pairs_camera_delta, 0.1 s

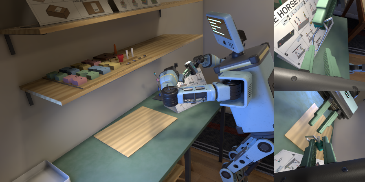R 381 -121 1669, -65 68 -35, -63 -74 -26, 15. L 349 -78 1627, 54 27 79, 77 21 -60, 20. Base. Camera 916, -12 -91 -40

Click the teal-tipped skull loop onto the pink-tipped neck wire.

R: position x=-13 y=-11 z=+14 rotation rx=-6.0 ry=+6.8 rz=+1.3 grip=-15 | L: position x=+0 y=+0 z=+0 | base forward=+0 left=+0 turn_left=+0.0
